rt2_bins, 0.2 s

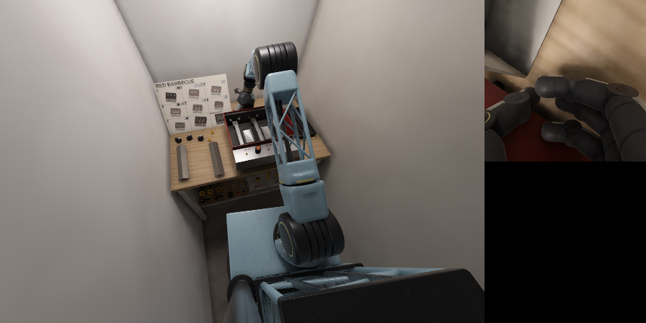R 853 89 31, -16 22 -96, 54 -79 -27, 19, tips 0 -44 176, 30 -19 146, 0 -2 169, -30 -16 151. Base. Camera 9 195 795, 53 -7 -84, -13 -99 0

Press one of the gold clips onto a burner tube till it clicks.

0 126 131 122 128 128 128 223 128 128 128 128 128 128 128 128 128 128 128 128 128 128 128
